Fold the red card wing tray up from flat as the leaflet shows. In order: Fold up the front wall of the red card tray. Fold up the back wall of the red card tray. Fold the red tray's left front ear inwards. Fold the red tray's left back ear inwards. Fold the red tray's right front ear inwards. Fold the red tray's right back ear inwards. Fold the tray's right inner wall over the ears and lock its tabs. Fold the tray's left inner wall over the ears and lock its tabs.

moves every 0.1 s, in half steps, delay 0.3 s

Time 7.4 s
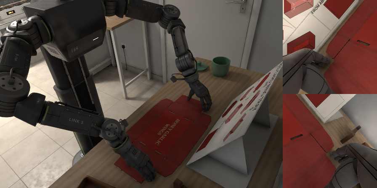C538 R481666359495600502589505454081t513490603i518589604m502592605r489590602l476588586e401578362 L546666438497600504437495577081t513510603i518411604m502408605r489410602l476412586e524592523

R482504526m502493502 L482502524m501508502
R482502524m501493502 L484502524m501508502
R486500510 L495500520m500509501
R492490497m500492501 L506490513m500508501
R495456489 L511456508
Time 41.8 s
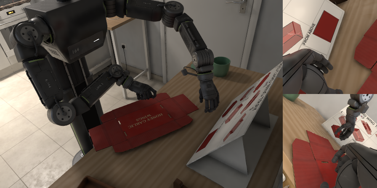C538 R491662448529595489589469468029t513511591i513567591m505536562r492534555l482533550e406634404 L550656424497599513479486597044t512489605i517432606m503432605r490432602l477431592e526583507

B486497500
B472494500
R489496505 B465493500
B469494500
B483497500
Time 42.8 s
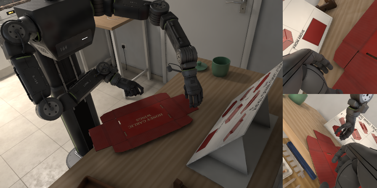C538 R476661456530595489589468468029t513511591i513567591m505536562r492534555l482533550e392634411 L536655431498599513479487597044t512489605i517432606m503432605r490432602l477431592e513583513

hold
hold
hold
hold
hold
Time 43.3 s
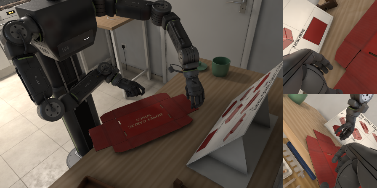C538 R477662455529595489589469468029t513511591i513567591m505536562r492534555l482533550e393634411 L537656431497599513479487597044t512489605i517432606m503432605r490432602l477431592e514583514

hold
hold
R496516499499500496500e482510510 L496520501
R496532499499500494500e469518520 L496540499
R494538499499500494500e464520525 L496550501
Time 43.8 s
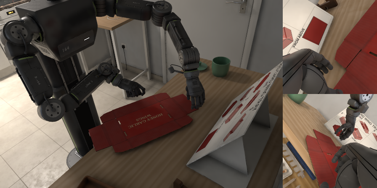C538 R478662455529595489589469468029t513511591i513567591m505536562r492534555l482533550e393634411 L538656430497599513479486597044t512489605i517432606m503432605r490432602l477431592e513583514

R494534497e471516522 L496542499
R499524494e477512517 L492534503
R502514488e484508510 L489524506
R500504484 L486514514500496500500
R497500481498496498500 L485506520500492500500
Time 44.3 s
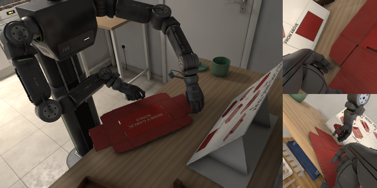C538 R477668455532594489589466468029t513511591i513567591m505536562r492534555l482533550e388637414 L537664430497599513479486597044t512489605i517432606m503432605r490432602l477431592e512587512

R489500476500492498500 L486502526502484500500
R484500473500486500500 L488502531502478500500
R480498469500484500500 L491502533502472500500i501503499
R478498469500482500500 L491502535502470500500
R479498467500482500500t499500500 L491502537502470500500i500504500
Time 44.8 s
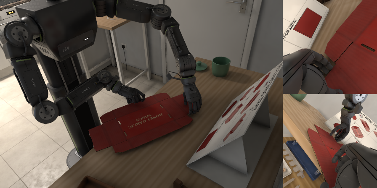C538 R477669451533594489589466470029t513511591i513567591m505536562r492534555l482533550e384638413 L535666433496599513473487595045t512489605i517430606m503432605r490432602l477431592e513587514

R481500465500482500500t499501500 L487502536502470500500i500503500
R483500465500482500500 L487502536500470500500m500501500
R485500465500482500500 L485502532500470500500i500503500
R488498470500484500500 L486502528502474500500
R490498474500486500500 L486502524502476500500
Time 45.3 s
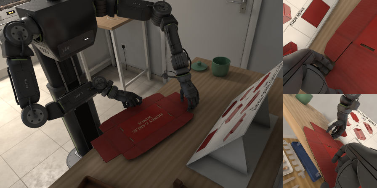C538 R473669444534594493592466482029t513511591i513567591m505536562r492534555l482533550e379634404 L533666440494599512454486588044t512489605i518432605m503432605r490432602l477431592e514586521

R493498481500490500500 L489502519502482500500
R494500485500494500500 L492502515502488500500
hold
L499500506502496500500i499502501
R493500503t501500500 L506494501
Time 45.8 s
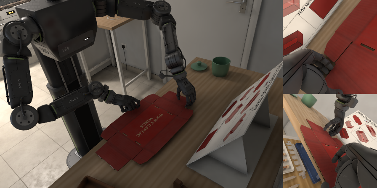C538 R471669439534594497594466492028t512511591i513567591m505536562r492534555l482533550e375629396 L531666445492599510440487579044t512489605i518433605m503433605r490432602l477431592e513587527

R491498507 L508484497500500500500e503488492
R488498510501500496500 L501454492500506500500e506472499
R486496510499498492500 L486428488498514500500i500499500e509458505
Re490500501 L466436481496524499500e506468503
L455464473496536499500i500498499
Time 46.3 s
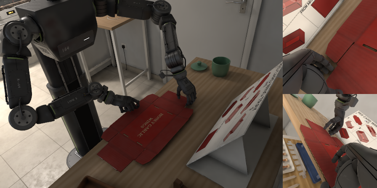C538 R470669438534594497594466492028t513511591i513567591m505536562r492534555l482533550e374628395 L532665445491599511438486578043t512489605i517434606m503433605r490432602l477431592e514586527

L450490467494542499500
L449502464494546499500
L447506464494548499500
L447506464494548499500
L446506466492548499500
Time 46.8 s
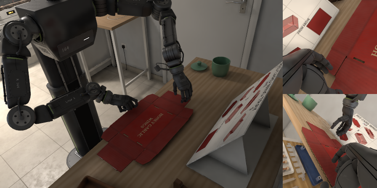C538 R469668440537593497593463493028t513511591i513567591m505536562r492534555l482533550e372628396 L526656441494599510453488588043t513489605i517433605m503433605r490432602l477431592e515581527

L447506464492546499500
L447506464492546499500
L447506464492546499500
L447506464494548499500e496504461
L446506466494548499500e494508459
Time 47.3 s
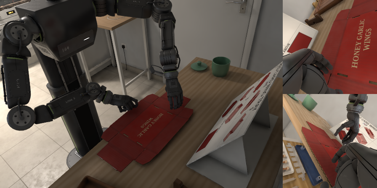C538 R469668439537593497593463493028t513511591i513567591m505536562r492534555l482533550e372628396 L515658432498600506489493599044t513489605i517432605m503433605r490432602l477431592e514582522

L449506464492548499500e492514458
L450508469492544499500
L463522476494532499500
L479534489
L492540497
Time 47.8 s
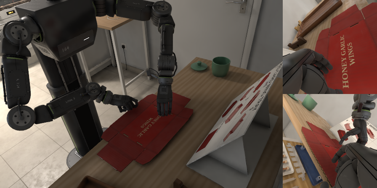C538 R469668439537593497593463493028t513511591i513567591m505536562r492534555l482533550e372628396 L504659425500600502523498597044t513489605i517432605m503433605r490432602l477431592e513584514

L496538501500502500500
L498534502
L498530502
L499528504
L499528504i501500501m500499501
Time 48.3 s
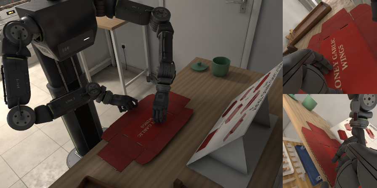C538 R469668439537593497593463493028t513511591i513567591m505536562r492534555l482533550e372628396 L501666422500600500533500594044t513489605i517432605m503433605r490432602l477431592e511590510

Li501499501
Lt500498500
Lm500498501
Lt500497500i501498501m500497501
hold
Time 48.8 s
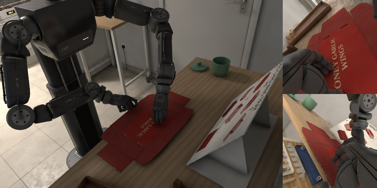C538 R469668440537593497592463493028t513511591i513567591m505536562r492534555l482533550e372628396 L501666422500600500533500594044t513491604i517433605m503434605r490432602l477431592e511591510

hold
R505502497 Lt500496500m500497501
Li501498501m500496501
hold
R504500499 Lt499496501i501497501
hold
R502500498
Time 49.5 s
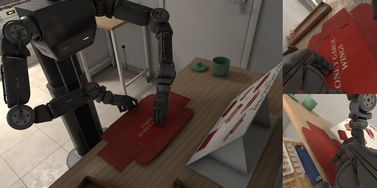C538 R469669440537593497592463493028t513511591i513567591m505536562r492534555l482533550e372628396 L501666422500600499533501594044t513490604i518433605m504433605r490432602l477431592e511591510

Lt499496500i501497500m500497501
R500504498501502496500
R500514498499504492500 L497530506
R505520495500504488500 Lt499495500
R512518488499502490500 L495530505
R519512482
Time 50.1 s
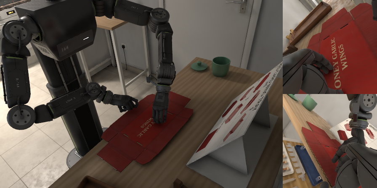C538 R469668440537593497592462493028t513511591i513567591m505536562r492534555l482533550e372628396 L501666422500600500533500594045t513490605i518433605m504432605r490432602l477431592e511591510

R523504477501500496500
R523494479500500500500 L497530506
R519480482501500506500 Lt499495500
R514468488502500514500 Lm500498501
R511460492501500520500e541472468
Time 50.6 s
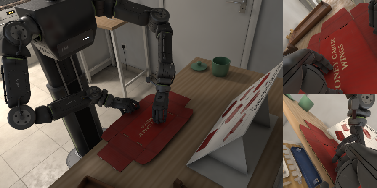C538 R471671438543590496590457492028t513511591i513567591m505536562r492534555l482533550e371630398 L501666422501600500533500594045t513489604i517433605m503432605r490432602l477431592e511591510

R513458492503500525500t499500500e550468465
R518454486502500527500t498501499
R523454479502502529500
R525458467502504529500 Li502498500m500499501
R525464455503508525500t497503498
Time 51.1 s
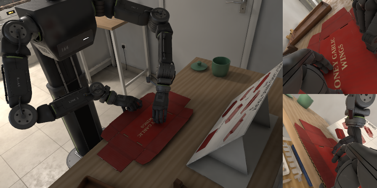C538 R474666435535594497593465491030t514510592i513567591m505536562r492534555l482533550e377626393 L501666422501600500533500594045t513489604i517432605m503432605r490432602l477431592e511591510

R523470441503512521500
R518478442502514514500t496503498
R512488457 Lm500500502
Rt496502498 Li500499501
hold
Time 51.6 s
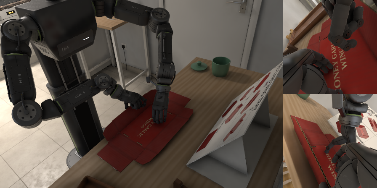C538 R478658429518598497597482487029t515510591i513567591m505536562r492534555l482533550e387619388 L501666422501600500533500594045t513489604i519431605m503431605r490432602l477431592e511591510

Rt496501499 Li500499501m500500502
Li500499500
R503500494 Lm501500501
R503502480500504500500t497500499
R501504452500512500500 L497530504i500500501
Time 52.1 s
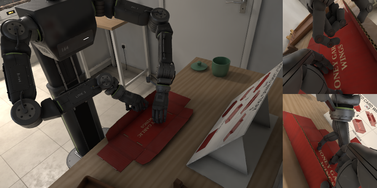C538 R479657424514599497597485482027t513512590i513567591m505536562r492534555l482533550e388617387 L501666422501600499533501594045t512489604i518432606m503432605r490432602l477431592e511591510

R500508427500518502500
R502514415500520500500e480484483 Lt500495500i499500500
R503522420500518500500 Lm501500501
R502526428500516500500 Lt500494500
R502526442500514500500 L497530504
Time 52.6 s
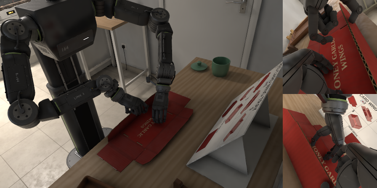C538 R479657418514599496596486476028t513511590i513567591m505536562r492534555l482533550e386617386 L501666422500600499533501594045t512489604i518432606m503432606r490432602l477431592e511591510

R502522456t498500499 Lt501494500
R498510473500506500500
R490498484500506500500 Lt501493500
R480486495500506500500 Li500501500
R471474506500506500500
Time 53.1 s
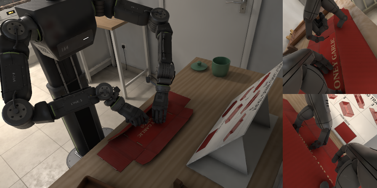C538 R479660407513599496593486467028t514511590i513567591m505536562r492534555l482533550e383615384 L501666422501600499533500594045t512489604i517432605m503432605r490432602l477431592e511591510

R464468513500506500500 Lt502493500
R459468520500506500500
R461468519 Lm501499501
R468466512t500499500 Lt502492500
R491466495501498506500t501499500 L497520504
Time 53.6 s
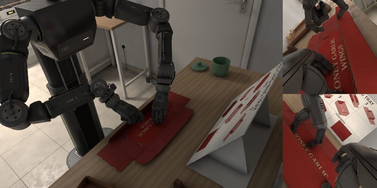C538 R475657407513599495592486463028t511512590i513567591m505536562r492534555l482533550e380615383 L501666422501600500533500594045t512490605i518433605m503433605r490432602l477431592e511591510

R526476471504490517500t502499500 L497498504502502500500e502494498
R562484450506482525500 L487482508t502491500e507480505
R581488441510478530500 L467474516500496500500t502493500e511472510
R589488442510476530500t501500500 L448476525500492500500t500502500e512468518
R596496447510478528500 L435490531500490500500t499506500m499500500
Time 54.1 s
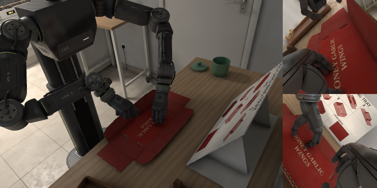C538 R472650407508600496593491464028t512511590i513567591m505536562r492534555l482533550e378612381 L500666422501600500534499594041t513486605i517432605m504433605r490432602l477431592e511590510

R604508454508482527500 L442506526500490500500t499506500m499500499
R611524461507484523500 L461520517t499504500
R614534466505486521500 L479528507
R615540470503488519500 L492534503
R598546480502492516500 L496530501
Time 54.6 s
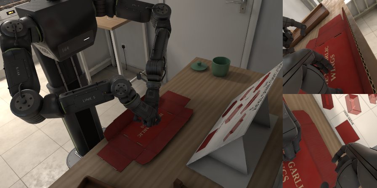C538 R491650395486599503597514479028t513511590i513567591m505536562r492534555l482533550e398604380 L491664426501600500529499596043t513488605i517433605m503432605r490432602l477431592e513586513

R567562498500494514500 L497528504
R536572505498498512500 Li500498500
R513570506499500510500 L497528504
R501554504 Li501497501
R498532502 Lt501498500m500499501
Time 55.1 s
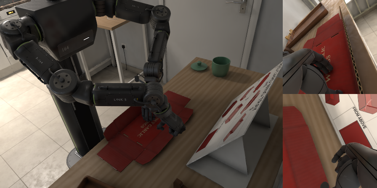C538 R511659391473596505595528487028t513511590i513567591m505536562r492534555l482533550e425599397 L489666426501600500528500596044t512490604i517434605m503433605r490432602l477431592e512588513

hold
Li501496501
Li501495501m501499501
Lt501497501
Li502495501
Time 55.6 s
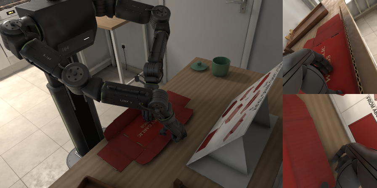C538 R511667392470595504594531486028t513511590i513567591m505536562r492534555l482533550e433599407 L489666426500600500528500596044t512490604i517434605m503433605r490432602l477431592e512589512

Li502494501m500499502
R498502498
hold
Lt501497500m500498501
R498500498 Lt501496500i501494500
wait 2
Lm500498501
hold
R494504501 L499528504i500496501
R489508505e488504484 L502528502t501496501
R485508508e479508475
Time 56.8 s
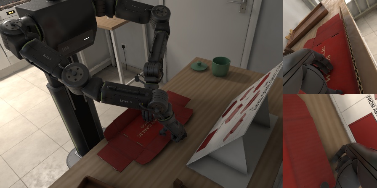C538 R511667392470595504594531486028t513511590i513567591m505536562r492534555l482533550e433599407 L489666426501600500528500596045t512490604i518432605m503432605r490432602l477431592e512589512

R482504512
R484498510 L500528502502500500500t501496500m500498501
R487492508i499500500
R489480506
R489470508 Li499496500
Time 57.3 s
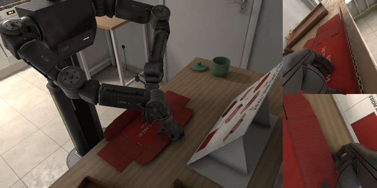C538 R509668393470595504594530486028t513511590i513567591m505536562r492534555l482533550e430600403 L489666426500600500528500596044t513489605i518432606m504432605r490432602l477431592e512588512

R482460512
R475456517
R468458524
R466464527 Lt500495499
R473476520i501496499 Lm499497501
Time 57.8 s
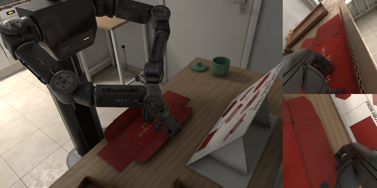C538 R506663396470595504594530486029t513511590i513569592m505536562r492534555l482533550e425600397 L489666426500600500528500596045t513489605i518432606m504433605r490432602l477431592e512588512

R484486512i501494499 Li499496500
Ri501493499
R498500502i501493499
Ri501493499
Li499497500
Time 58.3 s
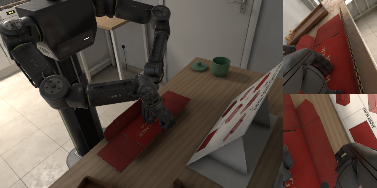C538 R501657400470595504594530486030t513511590i512571592m505536562r492534555l482533550e419600391 L489666426500600499528501596045t512490604i518432605m503433605r490432602l477431592e512588513

Ri501493498 Lt501494501
Lm500497502
Ri501494499
hold
hold
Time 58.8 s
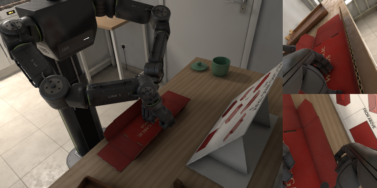C538 R501657400470595504594531486029t513511590i513568591m505536562r492534555l482533550e419600391 L489666426500600499528501596045t512490604i518432605m503432605r490432602l477431592e512588513

R484498510499494494500 Lt500493500
R467496519500488488500 Li500498501
R452498523500482484500 Lm500496502
R446504523500482484500
R441514514500482486500 Li500499500
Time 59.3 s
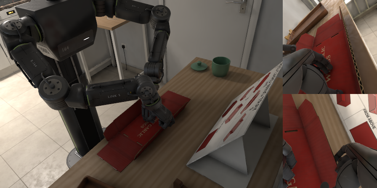C538 R500656401471596503595529487028t513511590i513567591m505536562r492534555l482533550e418600391 L489666426500600500528500596045t513490605i517431605m504433605r490432602l477431592e512588512

R439522505500486488500
R441528500501490492500i501495500e437512475
R450530495
R462528497 Li499500500
R476520497i500497500 Li500501500m499496501
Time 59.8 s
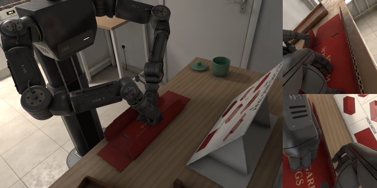C538 R490658404482598500598518498028t513511590i513567591m505536562r492534555l482533550e405604384 L489666426500600500528500596045t513489605i517431605m504432605r490432602l477431592e512588512

R489506490 Lt500493499
R500492484
R512478473
R521470467 Lm499496502
R530468462i500498501
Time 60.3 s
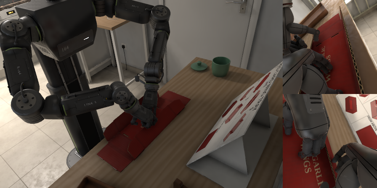C538 R485660403484599500599516499029t513511590i513568591m505536562r492534555l482533550e398605381 L489666426500600500528500596045t513489604i517431605m503432605r490432602l477431592e512588512

R530468460 Lt500492500i500502500
R523466465i500499500
R508464475500502498500i500500499 L502524502
R467470489499510494500 L499506504i501502501
R425480501498522488500i500503500 L501488504t500491500m499495502
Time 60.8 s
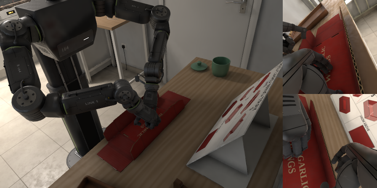C538 R488654397482598500598518499027t513511590i513565592m505536562r492534555l482533550e401602380 L489666426500600500528500596045t513490604i517432605m503433605r490432602l477431592e512588512

R396490509496530485500 L519476497502504500500
R385492514497534481500 L538472485500506500500t500501500
R391490517495536479500 L552480477500510500500t500506500i500500499m500502499
R399490516495538479500e398502491 L554498477500510500500m501504498
R411490515493538479500 L543514484500508500500t500504500i499499500m501503499
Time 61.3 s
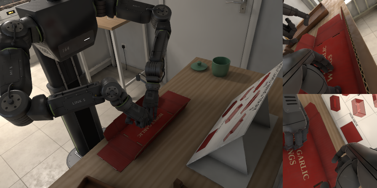C538 R481649395488599501599512490028t513511590i513567591m505536562r492534555l482533550e391601376 L490665426500600501528500596039t513482604i518433606m503429607r490432602l477431592e512588513

R417492512493536479500 L525526492t500502500e491520480
R419492513493536479500 L510534497e492516487
R424492511493534479500 L504534501e492518487
R444494508494524485500 L500528502e493518491
Li500499500
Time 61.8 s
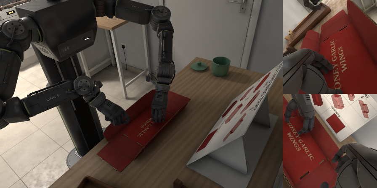C538 R460647397504600497592495462028t513511590i513567592m505536562r492534555l482533550e369602374 L500665422499600501534499594043t512488604i517433606m503432605r490432602l477431592e512588510

hold
Li501498500
hold
R502500500 L501526506i500497501
Rt500500501i500501502m500500501 Lt500499501m499498501
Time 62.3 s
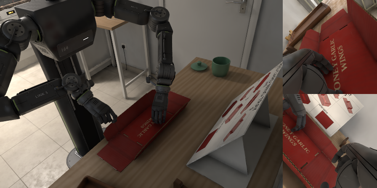C538 R451646399512599493586486450028t513511590i513567592m505536562r492534555l482533550e360603376 L500666422500600500534500594043t512489604i518434605m504434605r490432602l477431592e511589508

Rt501497507i500506508m500501510r500499504 Li500496501m499497501
Rt502490512i501513512m499508527r499501521l502496510
Rt502483511i503516510m498532539r497523542l499508532
Rt501484506i504512505m499550530r498552540l494536539 Li500496500
Rt499489501m500537514r499550522l492553523
Rt498495499i502502499m500522501r500529504l495540505 Li500495500m499497501
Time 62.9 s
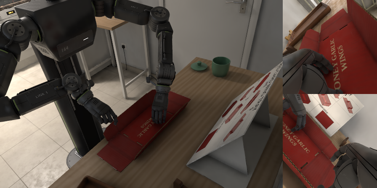C538 R451646399512599493586486451037t514507598i513575600m505537575r491532563l483531553e360603376 L500666422500600500534500594043t513489604i518434605m503433605r490432602l477431592e511589508

Rm500510499r500512499l499523494
Rr500507499l501509496 Li500495501
Rl501505497
L502502498t500501501m499497502
hold
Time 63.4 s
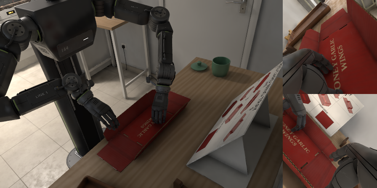C538 R451646399512599493586486451081t514490603i517586605m504587605r489586603l476583589e360603376 L500666422500600500534500594043t513489604i518433605m503433605r490432602l477431592e511589508

L502502498i500495500
Lt499501500
Li500501500
Lt498500499i500503500
L498498502500500500500t499500499i500504500
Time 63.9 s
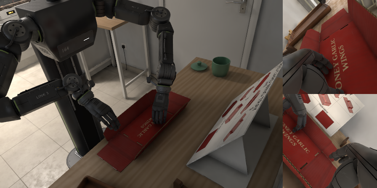C538 R452646398512599493586486451081t513490603i517585605m504590605r489590602l477586587e360603376 L501666421500600501534500594046t514490605i518429606m503433605r490432602l477431592e511589508

Lm500497500
hold
Lm501499500
Lm501500500
R491518505t499511501i500496500m500494500r500494500l500495503 Lt500502500i500498500r500498500l500497500
